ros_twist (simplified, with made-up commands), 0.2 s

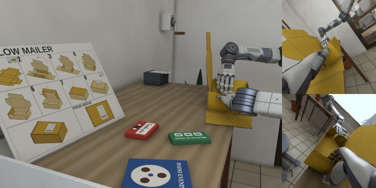R 574 -120 810, -1 10 -99, -7 99 10, 51, tips 15 15 124, 21 80 125, 4 81 125, -13 82 122, -27 79 109. L 527 162 779, 15 -50 -85, -23 82 -52, 30, tips 55 -104 74, 26 -144 96, 4 -153 102, -17 -144 98, -40 -120 88. Base. Camera 483 1091 1079, 40 -89 -24, -91 -41 0

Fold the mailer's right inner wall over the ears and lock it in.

right_twist: {linear: {x: -0.001, y: -0.002, z: -0.008}, angular: {x: -0.03, y: -0.02, z: 0.00}}
right_gripper: {position: 0.041}
right_thumb: {thumb_x: 0.001, thumb_y: 0.024, thumb_z: 0.000}
right_index: {index_x: 0.002, index_y: -0.022, index_z: -0.001}
right_middle: {middle_x: 0.000, middle_y: -0.020, middle_z: 0.001}
right_ring: {ring_x: -0.001, ring_y: -0.008, ring_z: 0.000}
right_little: {little_x: 0.000, little_y: -0.024, little_z: 0.000}
left_twist: {linear: {x: 0.002, y: 0.000, z: -0.003}, angular: {x: 0.00, y: 0.00, z: 0.00}}
left_gripper: {position: 0.028}
left_thumb: {thumb_x: 0.000, thumb_y: 0.000, thumb_z: 0.000}
left_index: {index_x: 0.000, index_y: 0.000, index_z: 0.000}
left_middle: {middle_x: 0.000, middle_y: 0.000, middle_z: 0.000}
left_ring: {ring_x: 0.000, ring_y: 0.000, ring_z: 0.000}
left_little: {little_x: 0.000, little_y: 0.000, little_z: 0.000}
cmd_vel: {linear: {x: 0.000, y: 0.000}, angular: {z: 0.00}}
